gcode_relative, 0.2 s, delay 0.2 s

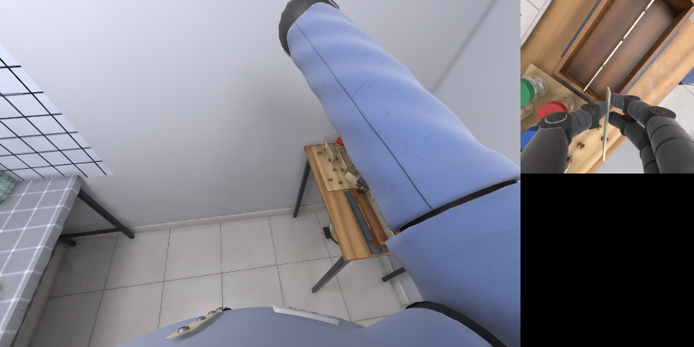R 653 -459 122, -3 3 -100, -66 75 4, 0, tips 0 -9 176, 15 11 177, -15 10 178. Base. Camera 134 -6 874, 61 -1 -79, -2 -100 0

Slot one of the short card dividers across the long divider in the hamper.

G91 G1 X-20.8 Y-12.7 Z1.6 A0.9 B-0.2 C8.2 S0.5
